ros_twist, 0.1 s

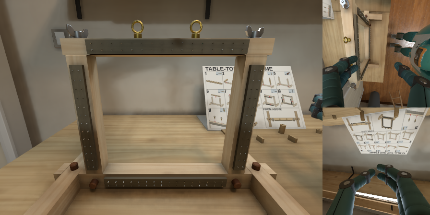R 512 -377 183, 97 -20 14, 20 98 -1, 3, tips 0 -11 146, 12 9 147, -12 10 147. L 368 -13 392, 6 0 -100, -100 1 -6, 83, tips 0 51 146, 12 -50 147, -12 -50 147. Base. Head 0 16. Camera 200 0 261, 96 0 -28, 0 -100 0

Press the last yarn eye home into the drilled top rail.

right_twist: {linear: {x: 0.000, y: 0.000, z: 0.000}, angular: {x: 0.00, y: 0.00, z: 0.00}}
right_gripper: {position: 0.003}
right_thumb: {thumb_x: 0.000, thumb_y: 0.000, thumb_z: 0.000}
right_index: {index_x: 0.000, index_y: 0.000, index_z: 0.000}
right_middle: {middle_x: 0.000, middle_y: 0.000, middle_z: 0.000}
left_twist: {linear: {x: -0.014, y: -0.006, z: -0.001}, angular: {x: 0.00, y: 0.00, z: 0.00}}
left_gripper: {position: 0.084}
left_thumb: {thumb_x: 0.000, thumb_y: 0.000, thumb_z: 0.000}
left_index: {index_x: 0.000, index_y: 0.000, index_z: 0.000}
left_middle: {middle_x: 0.000, middle_y: 0.000, middle_z: 0.000}
cmd_vel: {linear: {x: 0.000, y: 0.000}, angular: {z: 0.00}}
head: {pan: 0.00, tilt: 0.00}
